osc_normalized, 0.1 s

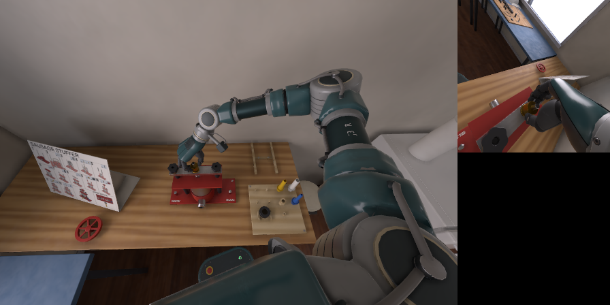R 459 -4 283, 0 0 -100, -16 99 0, 22, tips 16 27 124, 24 64 125, 6 64 125, -9 41 57, -21 41 52. Base. Camera 119 -29 838, 53 -18 -83, -33 -94 0

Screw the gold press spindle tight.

[0.005, -0.001, -0.001, -0.003, 0.001, -0.134, 0.85, 0.000, 0.000, 0.000, 0.000, 0.000, 0.000, 0.000, 0.000, 0.000, 0.000, 0.000, 0.000, 0.000, 0.000, 0.000, 0.000, 0.000, 0.000]
